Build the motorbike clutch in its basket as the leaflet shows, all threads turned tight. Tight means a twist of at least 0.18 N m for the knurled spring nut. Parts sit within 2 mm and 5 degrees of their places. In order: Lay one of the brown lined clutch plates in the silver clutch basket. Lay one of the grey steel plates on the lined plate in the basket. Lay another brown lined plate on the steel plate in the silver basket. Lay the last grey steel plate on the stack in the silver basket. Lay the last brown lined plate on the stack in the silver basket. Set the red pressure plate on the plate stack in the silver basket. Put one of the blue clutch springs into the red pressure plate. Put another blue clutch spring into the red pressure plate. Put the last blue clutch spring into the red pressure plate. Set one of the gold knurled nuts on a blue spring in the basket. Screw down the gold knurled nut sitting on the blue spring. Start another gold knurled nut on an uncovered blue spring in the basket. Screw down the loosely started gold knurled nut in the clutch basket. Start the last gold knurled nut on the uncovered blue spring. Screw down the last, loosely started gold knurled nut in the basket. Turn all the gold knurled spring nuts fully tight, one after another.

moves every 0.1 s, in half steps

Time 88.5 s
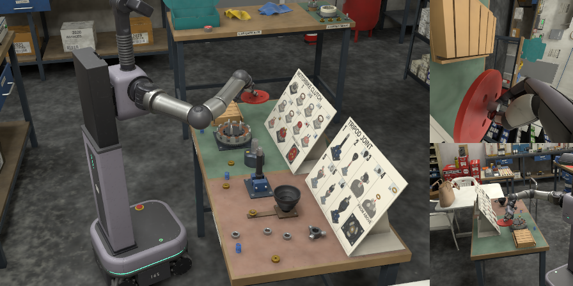C531 R536738758565570529459500591006t513526604i513550605m505538553r492536547e477719665

R396498395499466503500
R396498395501464502500
R400498394500464500500
R406500394500464500500e388472440
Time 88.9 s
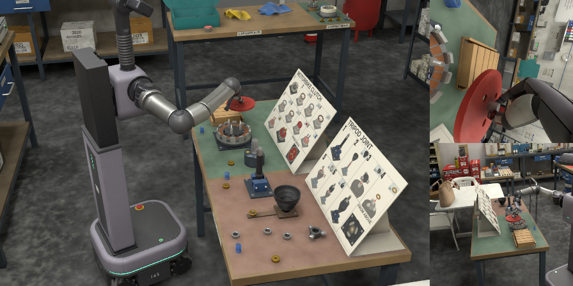C531 R521739743559571539445500583006t513526604i513550605m505538553r492536547e460715651

R424506397500464500500e401472455
R463520399501464502500
R501530407501466502500
R518526433501476502500
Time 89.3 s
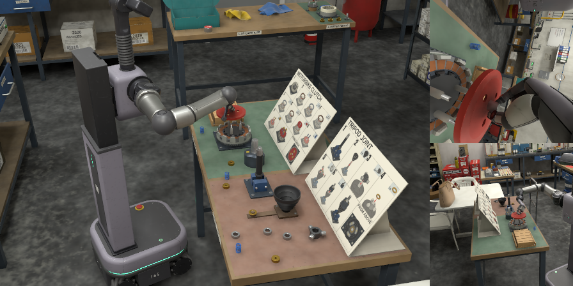C531 R510741725549571551428500569006t513526604i513550605m505538553r492536547e448712645

R515516463t500517494i503483493
hold
hold
hold
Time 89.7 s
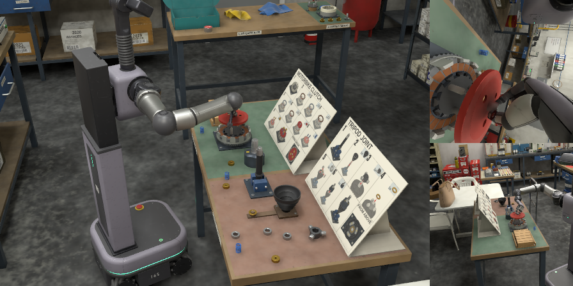C531 R512743720546571554424500565006t512526604i513550605m505538553r492536547e448712646

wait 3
R501500502
hold
hold
R501498502
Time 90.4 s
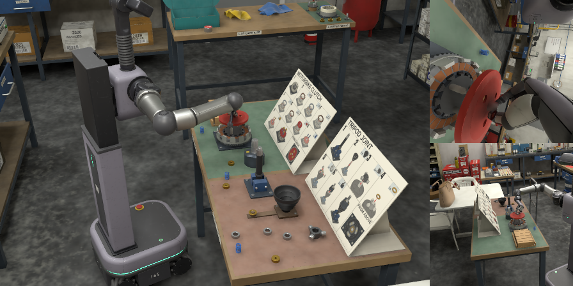C531 R513744720546571554424500565006t512526604i513550605m505538553r492536547e449713646

hold
hold
R499512503501502502500
R499526504501502504500
R499536504
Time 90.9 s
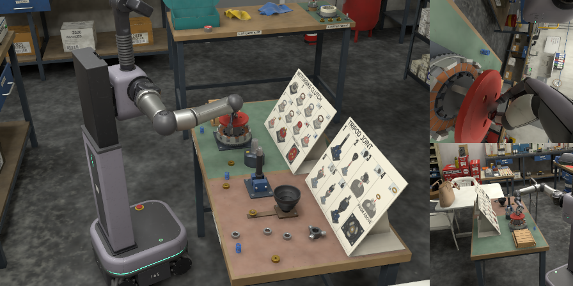C531 R513746720545571554425498566006t512526604i513550605m505538553r492536547e449713646

R499540503501502504500
R499544503
R498548501
R498550501
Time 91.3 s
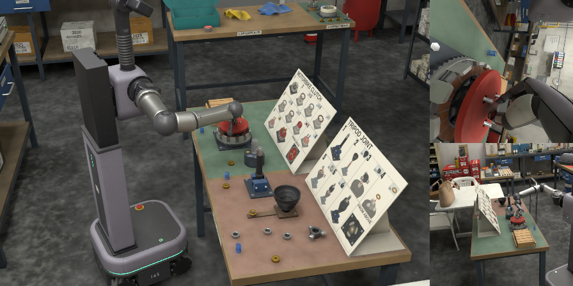C531 R513754720545572554425497566006t512526604i513550605m505538553r492536547e449713646

R500548500t502517494
R498534501
hold
R499506503
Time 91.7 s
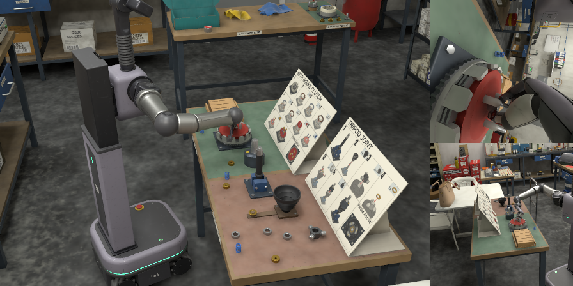C531 R513759720545572554425497566006t512526604i513550605m505538553r492536547e450714646

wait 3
Rt501509498i501491497
Rt501500500i500499500
Rt500498500i500501500
Rt500498500i500503500
Rt500497500i500504500
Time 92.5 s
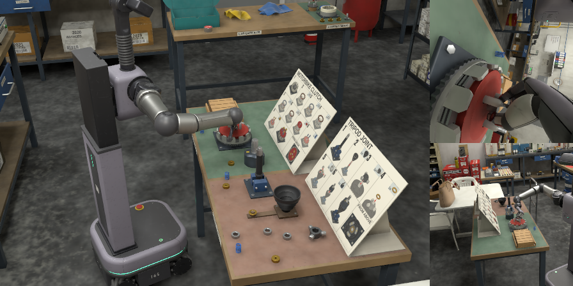C531 R513759720545572554425497566009t512524605i513552606m505538553r492536547e450714646

Rt500497500
Rt500498500i500503500m500500501r500500501
Rm500499504r500499504
Rm500500505
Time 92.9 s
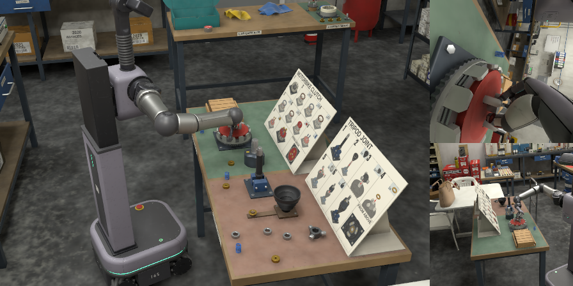C531 R513759720545572554425497566013t512521605i513556606m505537555r492535549e450714646

Rt500501500m500500505r500499505
R498488501m500500502r500499505
R498468501m500500502
R498446501m500500502
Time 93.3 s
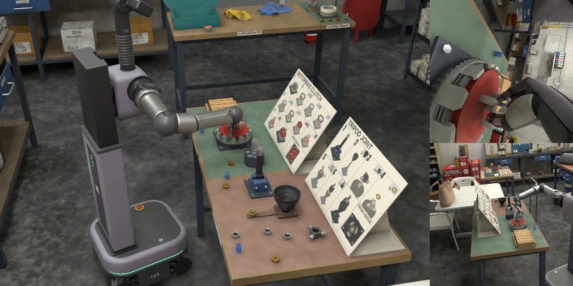C531 R513758720545572554425497566012t512522605i513557606m505537558r492534554e450714646

R499436503r500500501
R501442502m500500502
R501462502
Rm500500502
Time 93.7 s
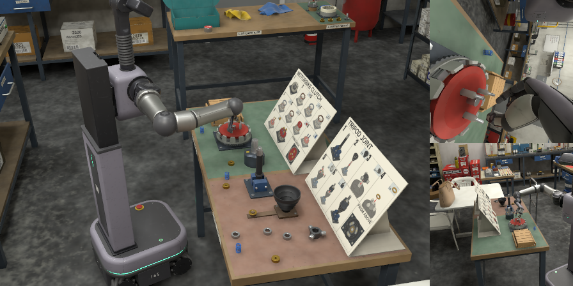C531 R513749720545572554425497566012t512522605i513557606m505537560r492534555e449713646

hold
R499498503
Rm500499501
R499496503
R499480503
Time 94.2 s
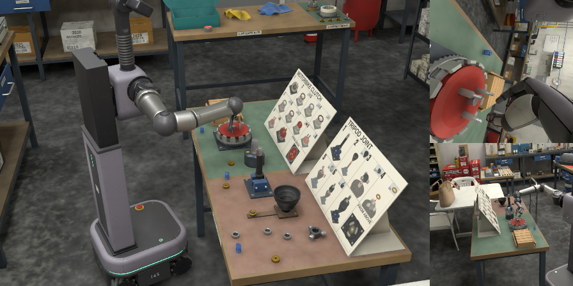C531 R513748720545572554425497566012t512522605i513557606m506536562r492534555e449713646

R501464502
R499466503
hold
hold
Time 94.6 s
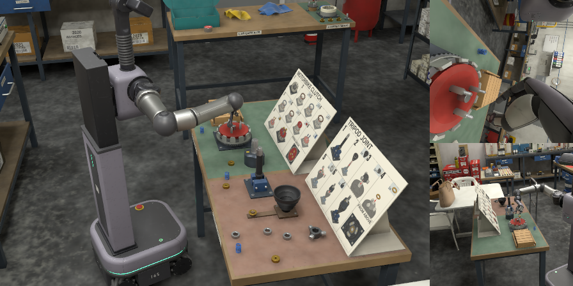C531 R513743720545572554425497566012t512522605i513557606m506536562r492534555e449713646

hold
hold
B500499499
B499492491
R500498500 B496479477
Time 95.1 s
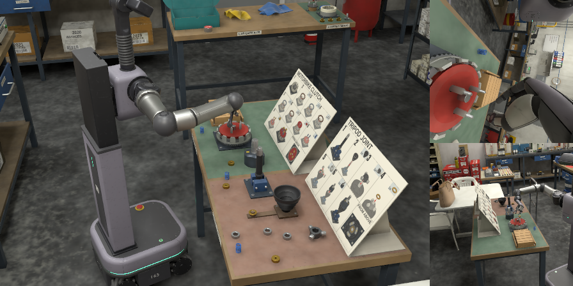C531 R513743719545572553426497567012t512522605i513557606m506536562r492534555e449713644

B493464461
B490452448
B488445440
B487443437
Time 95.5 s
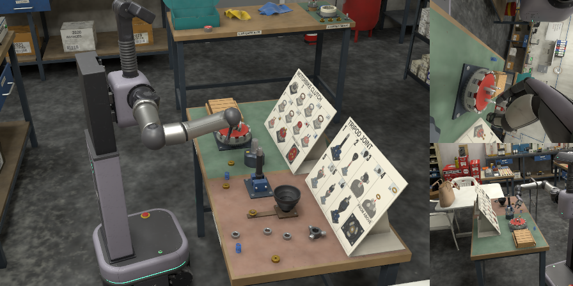C531 R514743681552572546436497577012t512522605i513557606m506536562r492534555e439713618

R497498503 B488446440
B490454449
B493466462
B496480477
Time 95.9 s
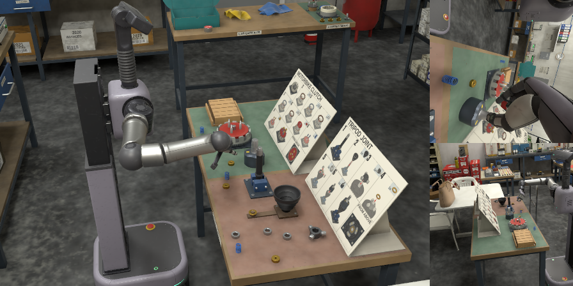C531 R509743642559571538449497586012t512522605i513557606m506536562r492534555e426713592

hold
hold
hold
hold
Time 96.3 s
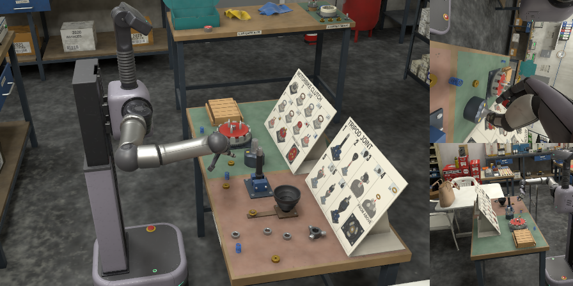C531 R508743641559572536450497587012t512522605i513557606m506536562r492534555e424713590

hold
hold
hold
R481532513497510499500t500498500i499502500
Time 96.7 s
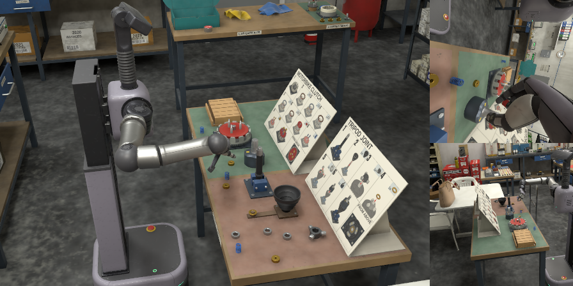C531 R508743640559572537450497587012t512522605i513557606m506536562r492534555e424713590

R463566523497520497500t500496500i499504500
R449592531497528497500
R445594533497528497500
R459568524497520497500i500501500
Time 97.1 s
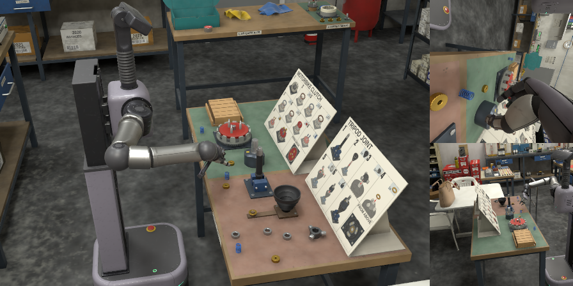C531 R502756643565571527462499592017t512519605i512560606m506536562r492534555e415712590

R477536514499512498500
hold
R497504503
hold
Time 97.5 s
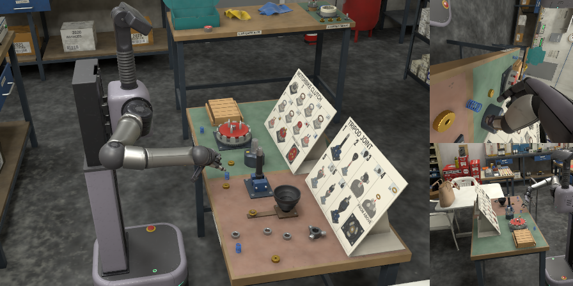C531 R499760645567571524466500594018t512519605i512560606m506536562r492534555e412711590

hold
R508516504
R516534505498498501500
R521544506
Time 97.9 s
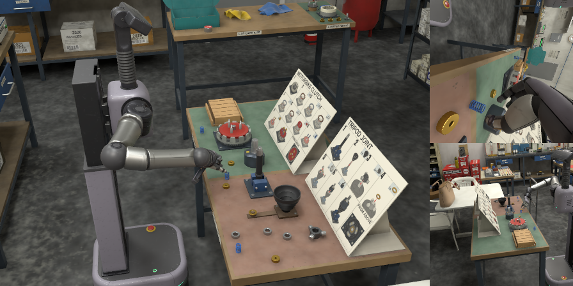C531 R500762645567571524466500594018t512519605i512560606m506536562r492534555e413712590

R519542506
R515536508
R513530506
R508522506
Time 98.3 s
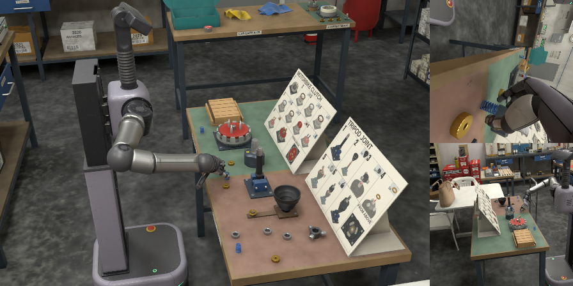C531 R503769646566571524466500594018t512519605i512560606m506536562r492534555e418713590

hold
hold
R501500502
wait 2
R502498499t500506500i500493500
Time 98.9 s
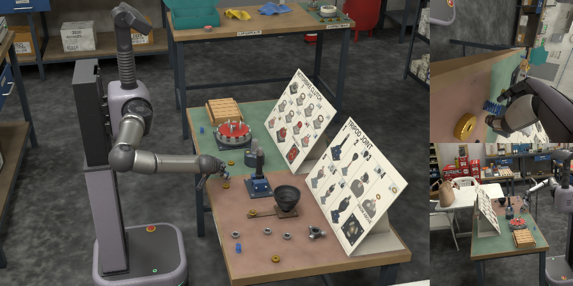C531 R503771646566571524466500594018t512519605i512560606m506536562r492534555e419714589

hold
Ri500493500
Rt500505500i501493500
Rt500504500i501493500
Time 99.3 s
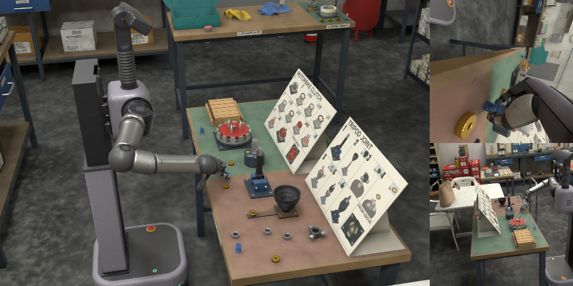C531 R503770646566571524466500594007t512525605i513552606m506536562r492534555e419714589

Rt500502500i500496500
Rt501504499i501494498m500500499
Rt501507498i501493497m500500498r500500498
Rt501509498i501492498m500500497
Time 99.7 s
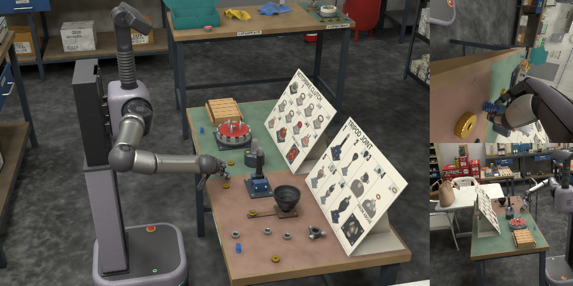C531 R503770646566571524466500594006t512525605i513550606m506536561r492534554e419714589

Ri501492498r500500497
R501488502m500500497
R501468504m500500497r500500498
R502444512500502500500
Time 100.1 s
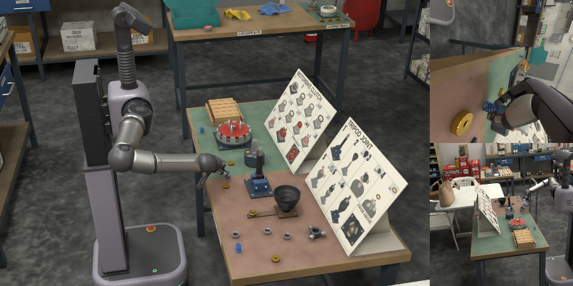C531 R503769646566571524466500594006t512525605i513550606m506536558r492534552e419714589

R505420528500504500500m500500498r500501498e492486501
R509406547500506500500e504484501
R513400565500506500500
R517410583500506500500
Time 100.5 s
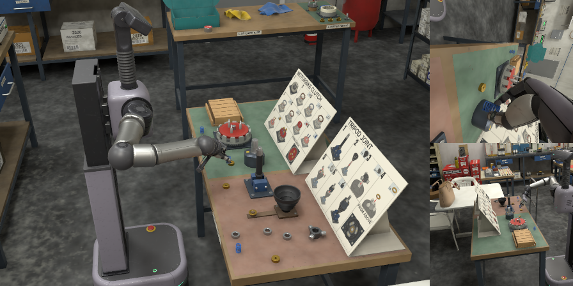C531 R505755651567571522468500595006t512525605i513550606m506537556r492535550e419712590

R520426599500506500500
R522448613502508499500
R524468625502508499500
R525482633502508499500
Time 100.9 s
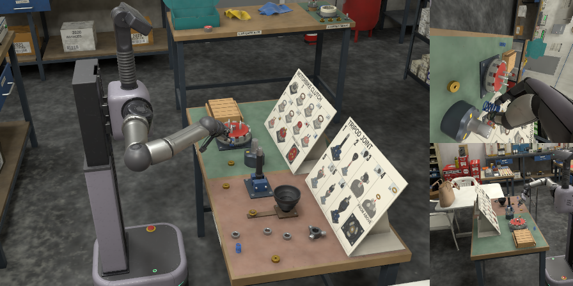C531 R509745671568571519472501596006t512525605i513550606m506537556r492535550e432714590

R526490637502508499500
R529494640502510499500
R529496640502510499500
R529498640502510499500e638540587
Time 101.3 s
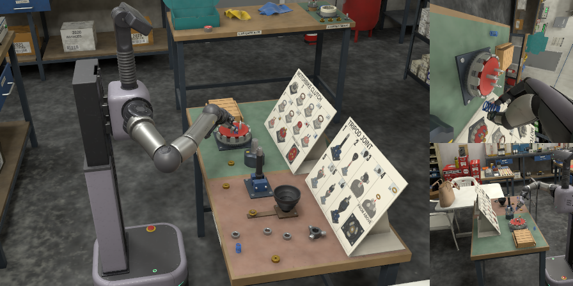C531 R513744690568571516476500597006t512525605i513550606m506537556r492535550e454721597

R527498641500508500500e629540599
R527498641499508498500
R525498641499508498500
R520498618501508497500
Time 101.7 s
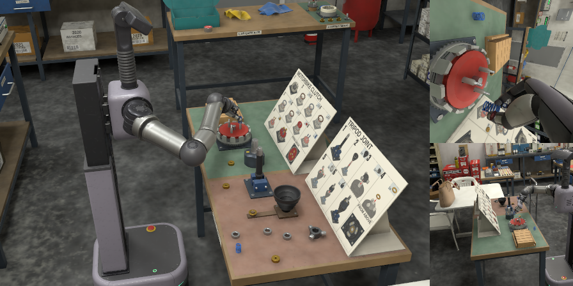C531 R519744715569571513481501598006t512525605i513550606m506537556r492535550e475726615

R510498577
hold
hold
hold
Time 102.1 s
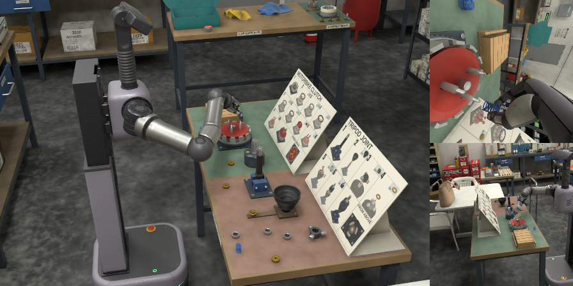C531 R520744722570571512483500599006t512525605i513550606m506537556r492535550e481727623

hold
hold
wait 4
R494510502501500502500
R492520502499500504500
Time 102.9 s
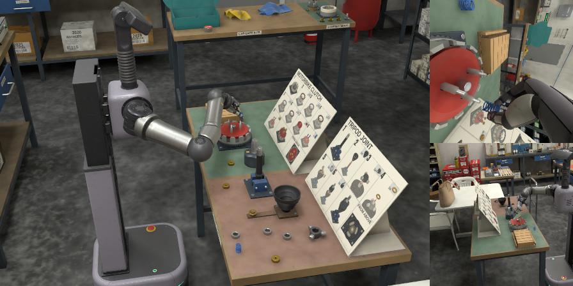C531 R519745722569571512483500599006t512525605i513550606m506537556r492535550e481727623

R492528502e497516499
R496532501e496520499
R498536501
R499538503
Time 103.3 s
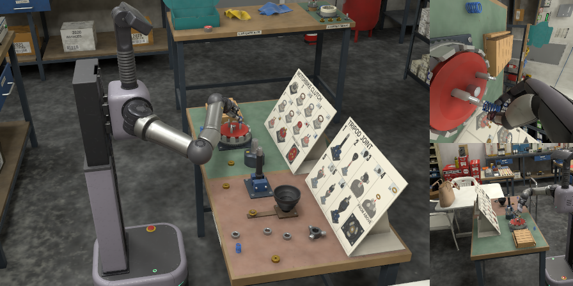C531 R519751722568572512483500599006t512525605i513550606m506537556r492535550e480730623

R499542503
R499540503
R498530501
hold
